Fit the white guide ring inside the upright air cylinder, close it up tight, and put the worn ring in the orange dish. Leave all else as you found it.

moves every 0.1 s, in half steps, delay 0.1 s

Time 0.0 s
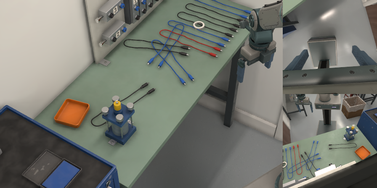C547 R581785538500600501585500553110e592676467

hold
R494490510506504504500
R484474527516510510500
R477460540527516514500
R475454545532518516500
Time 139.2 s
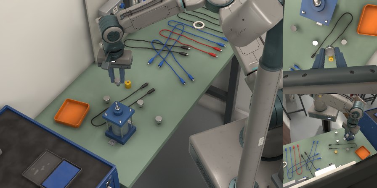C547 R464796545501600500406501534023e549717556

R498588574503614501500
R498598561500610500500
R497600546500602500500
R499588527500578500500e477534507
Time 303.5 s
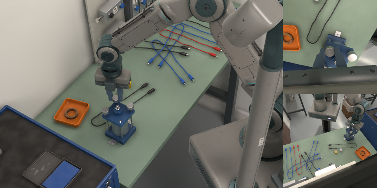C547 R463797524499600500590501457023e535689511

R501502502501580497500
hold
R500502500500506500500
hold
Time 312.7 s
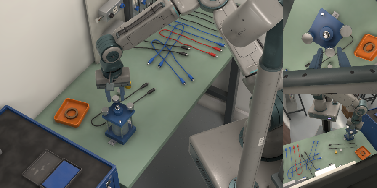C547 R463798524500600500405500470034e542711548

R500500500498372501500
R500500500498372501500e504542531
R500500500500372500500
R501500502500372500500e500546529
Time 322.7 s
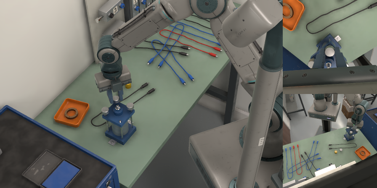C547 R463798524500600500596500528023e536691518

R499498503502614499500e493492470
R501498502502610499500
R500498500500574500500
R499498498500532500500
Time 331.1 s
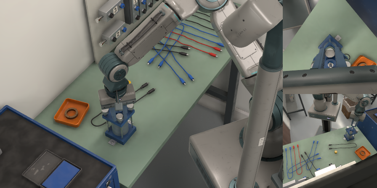C547 R467797503499600500400499500023e539701536

R502504504501628497500e497464453
R504504503501628497500
R504504503501628497500
R505504502501630497500
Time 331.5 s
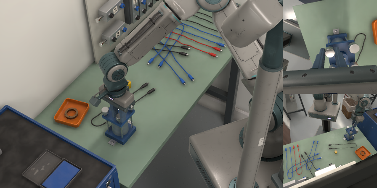C547 R466797503499600500438500578023e539693526

R505504502501630497500e495478456
R505504502501628497500
R504504500499628498500
R506504499499628498500
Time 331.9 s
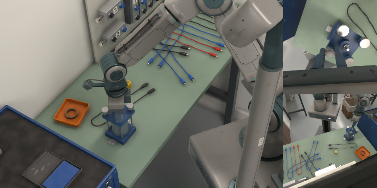C547 R466797503499600500522500597023e539689517

R506504499498628496500
R505504497499628498500
R505504497499630498500
R504504498499628498500e494494468
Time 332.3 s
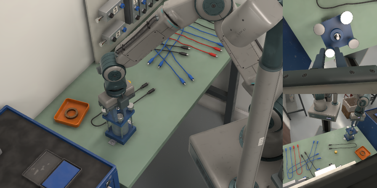C547 R467797504499600501590500543023e538686508

R503504496499628498500
R503504496499628498500
R501504497500620500500
R501504497500580500500
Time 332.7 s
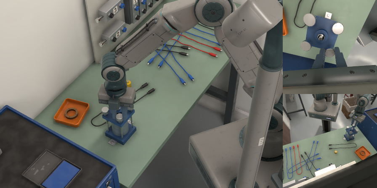C547 R467797504500600501594501467023e537685503

hold
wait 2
R500500500500500500500
hold
hold
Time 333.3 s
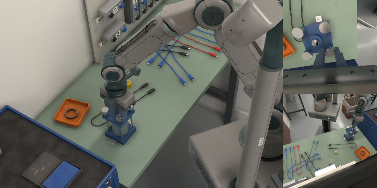C547 R467797503500600501577501436023e537684500

hold
R499502498500448500511
R498504496497398499500
R499504498497374499500
R500500500500374500500
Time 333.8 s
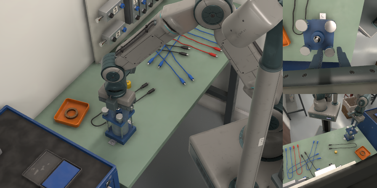C547 R467797503500600500597500475034e537685504

R502500499501372502500
R502500499500370500500e507510543
R501500502500372500500
R499498503498372501500
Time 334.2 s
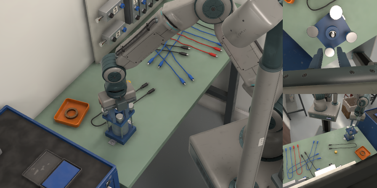C547 R467797503500600501580500560034e538687512

R500498500498372501500
R500500500500372500500
R500500500500372500500
R502500499500372500500e502526550
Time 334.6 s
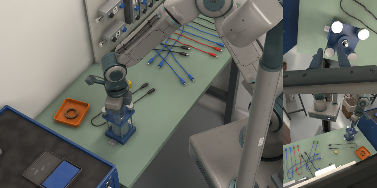C547 R467797503499600500514500599034e539689518

R500500500500372500500
R500500500500372500500
R500500500500372500500
R502500499500372500500e503536552
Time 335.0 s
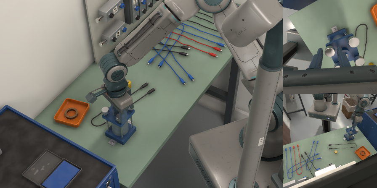C547 R467797503500600500424500565034e539696530

R500500500500372500500
R500500500500372500500
R500500500498372501500
R502500499498372501500e500546547
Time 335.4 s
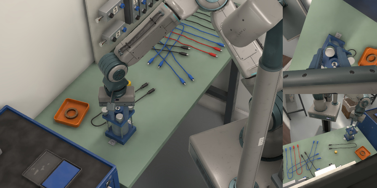C547 R467797503500600500402500481034e539704540

R501500502500372500500
R500500500500372500500
R499500498500372500500e495550536
R500500500500372500500
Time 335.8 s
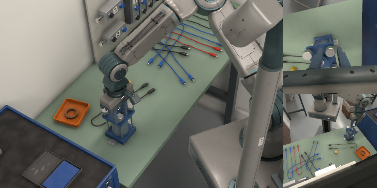C547 R467797503500600500454500411034e538714548

R501500502500372500500
R500500500500380500500e495544527
R500500500500422500500
R500500500500468500500
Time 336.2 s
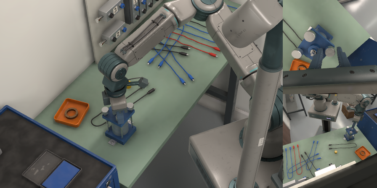C547 R467797503500600500536500407034e537722553

hold
hold
hold
R502500499500550500466
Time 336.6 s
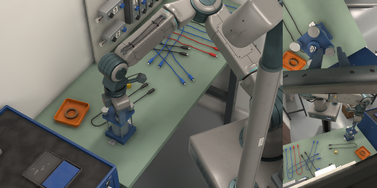C547 R467797503500600501542501409034e537722553

R502500499500600500500
R500500500500626500500e506456475
R500500500500628500500
R500500500500628500500
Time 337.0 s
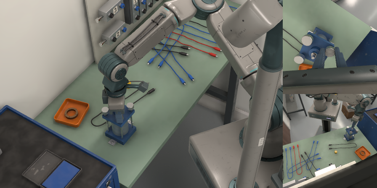C547 R467797503500600500478500403023e538714548

R500500500500630500500e503454465
R500500500500630500500
R500500500500628500500
R500500500502628499500
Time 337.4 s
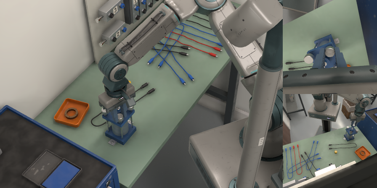C547 R467797503500600500410499457023e539704540

R501500502501628497500e501462455
R503500501499628498500
R503502501501628497500
R503502501501628497500e495468452
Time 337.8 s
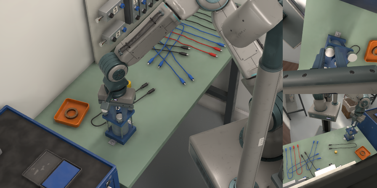C547 R467797503499600499410499544023e539696530

R503502501501628497500
R502502499501628497500
R502502499501628497500
R502502499499628498500e495482458
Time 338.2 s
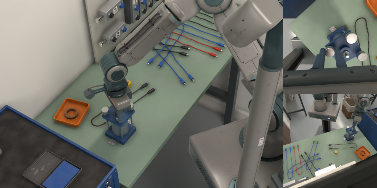C547 R467797503499600500478500598023e539691520

R502502499499628498500
R502502499499628498500
R502502499499628498500
R502502499499628498500
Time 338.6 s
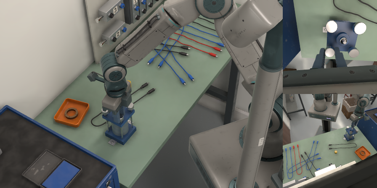C547 R467797503499600500563500578023e538687511

R502502499499628498500
R502502499499628498500e494492469
R502502499499628498500
R502502499501628497500
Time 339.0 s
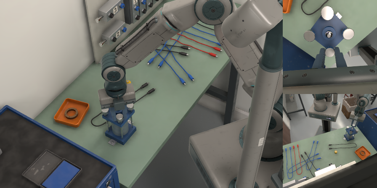C547 R467797503499600500600501500023e537685504

R502502499501620497500
R502502499501578497500
R502502499500532500500
hold
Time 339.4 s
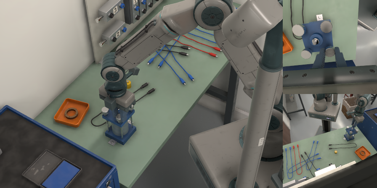C547 R467797503499600500577500437023e537684499

hold
R500500500500500500500
hold
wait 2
R502500499499448498511
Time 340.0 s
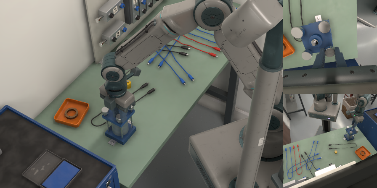C547 R467797503499600500576501436023e537684499

R502502499499398498500
R500502500500372500500
R500500500500372500500
R500500500500372500500
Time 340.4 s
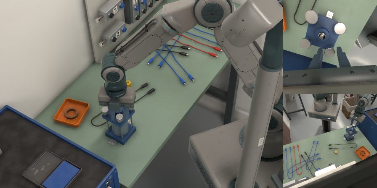C547 R467797503500600500600500508034e537686505

R501500502498372501500
R501500502498372501500e506512546
R500500500498372501500
R500500500500372500500
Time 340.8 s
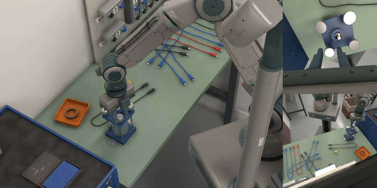C547 R467797503500600500556500583034e538688513

R500500500500372500500
R502500499500372500500
R500500500498372501500e504524551
R500500500498372501500
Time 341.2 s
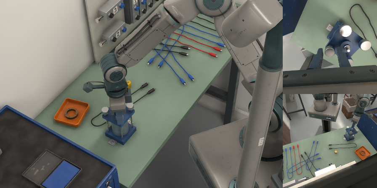C547 R467797503500600500470500595034e539691522

R500500500500372500500
R500500500500372500500
R500500500500372500500e503536552
R501500502498372501500
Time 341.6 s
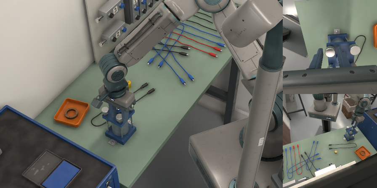C547 R467797503500600500407500536034e539698532

R500500500498372501500
R500500500500372500500
R500500500501372502500e499544545
R502500499498372501500
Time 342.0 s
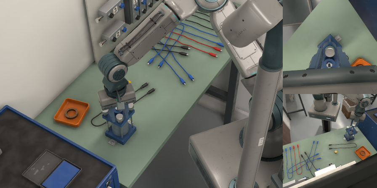C547 R467797503500600500414500449034e539706541

R502500499498372501500
R500500500500372500500
R500500500500372500500e494550534
R500500500500372500500
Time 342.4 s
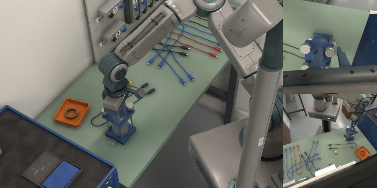C547 R467797503500600500486500401034e538715549

R501500502498380501500
R500500500500422500500
R500500500500468500500
R499500498
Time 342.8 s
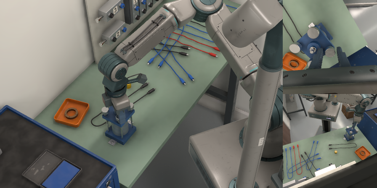C547 R467797503500600500542500409034e537721552

hold
hold
R500500500500550500466e502488495
R500500500500600500500
R502500499500626500500
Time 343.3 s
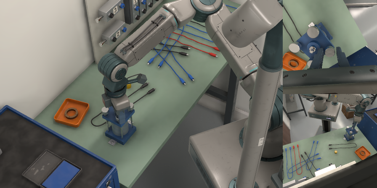C547 R467797503500600500521500402023e538718551

R502500499500628500500e505454469
R502500499502628499500
R502500499502630499500
R502500499500630500500e503456461
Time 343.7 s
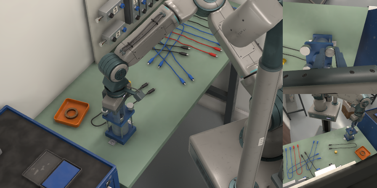C547 R467797503500600500437500422023e539708543

R502500499500628500500
R503500501499628498500
R503500501499628498500
R502500499500628500500e498462454
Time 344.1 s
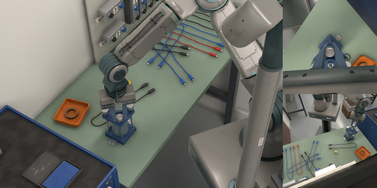C547 R467797503500600500400500501023e539700535

R502500499501628497500
R502500499501628497500
R502500499501628497500
R502500499501628497500
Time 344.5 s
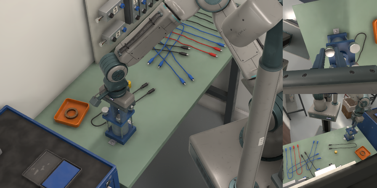C547 R467797503499600500438500578023e539693525

R502500499499628498500e496478455
R502500499499628498500
R502500499499628498500
R502500499499628498500
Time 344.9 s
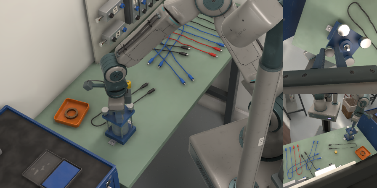C547 R467797503499600500522500597023e538688515

R502500499499628498500e495488462
R502500499499628498500
R502500499501628497500
R502498499501628497500
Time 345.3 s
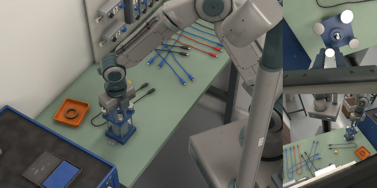C547 R467797503499600500590501543023e537686507

R502498499502628499500
R502498499502628499500e494494469
R502498499501620497500
R502498499499578498500
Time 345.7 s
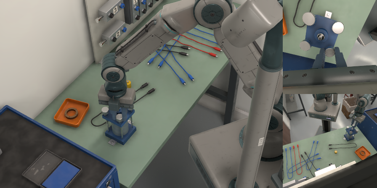C547 R467797503499600500590501457023e536685501

R502498499499532498500
hold
hold
R502498499500450500511
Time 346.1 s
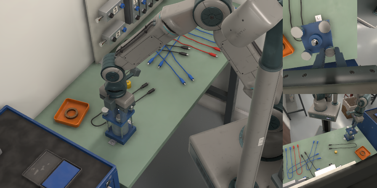C547 R467797503499600500577500436023e536684499

R502498499500400500500
R501500502499374498500
R499500503499372498500
R500500500500372500500
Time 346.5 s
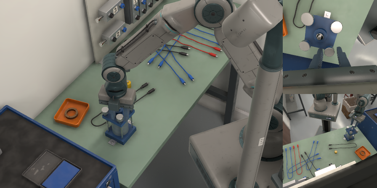C547 R467797503500600500600500497034e537685505

R502500499498372501500
R502500499498372501500e506514546
R498500501500372500500
R501500502500372500500
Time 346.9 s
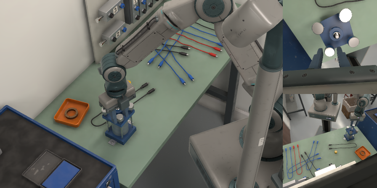C547 R467797503500600500565500576034e538688513

R500500500500372500500
R500500500500372500500
R500500500500372500500e504524551
R500500500500372500500
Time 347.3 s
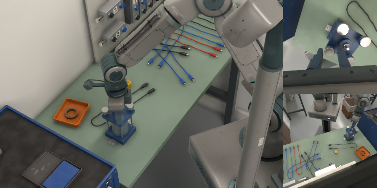C547 R467797503500600500481500598034e539692522

R501500502498372501500
R502500499498372501500
R502500499500372500500
R500500500500372500500e499540549
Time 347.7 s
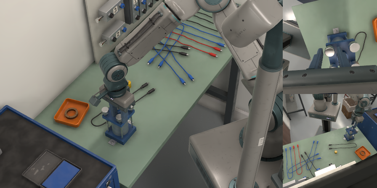C547 R467797503500600500411500546034e539698532

R500500500500372500500
R500500500500372500500
R502500499500372500500e497544546
R500500500500372500500
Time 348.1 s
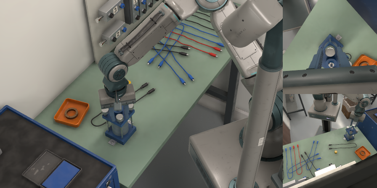C547 R467797503500600500409500459034e539706541

R501500502498372501500
R500500500498372501500e497548537
R500500500500372500500
R500502500500372500500e495550531
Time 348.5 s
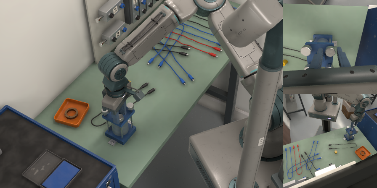C547 R467797503500600500475500403034e538716549

R500500500500380500500
R502500499500422500500
R500500500500468500500
hold
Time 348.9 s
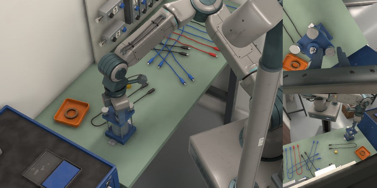C547 R467797503500600500541500409034e537721552

R500500500
hold
R502500499500528500466
R500500500500574500500e504478489
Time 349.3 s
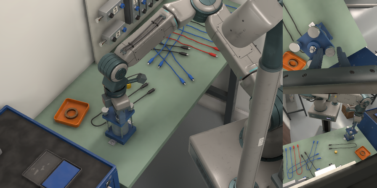C547 R467797503500600500541500409034e538721552

R500500500500612500500
R500500500500626500500
R500500500502628499500e504452467
R500500500502628499500
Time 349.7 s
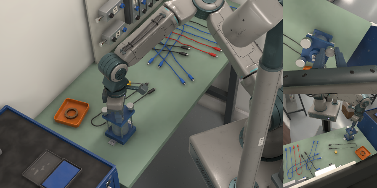C547 R467797503500600500477500403023e538715548

R500500500502628499500
R500500500502628499500e503456459
R501500502502630499500
R501500502501630497500
